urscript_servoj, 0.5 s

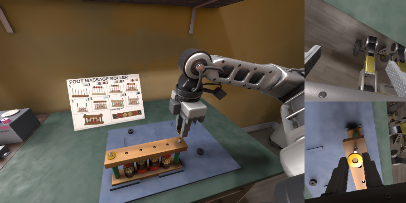R joints 103 71 -83 132 -74 101 -12, 306 -255 953, 0 0 -100, -97 26 0, 25. L joints 110 74 -76 129 -64 111 -119, 289 281 1016, 0 0 -100, 0 -100 0, 110. Torso joints 319. Base. Camera 119 -43 1216, 76 -41 -51, -48 -88 0
servoj([1.7948, 1.2382, -1.4524, 2.3082, -1.2884, 1.7644, -0.2056]) # right
rq_move(198) # right
servoj([1.9144, 1.2898, -1.3252, 2.2476, -1.1114, 1.9434, -2.0828]) # left
rq_move(0) # left
set_torso([0.319])
set_base([0.000, 0.000, 0.0000])

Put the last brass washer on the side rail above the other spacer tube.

servoj([1.7312, 1.2600, -1.4854, 2.3378, -1.3665, 1.7074, -0.2135]) # right
rq_move(211) # right
set_base([0.000, 0.000, -0.0002])
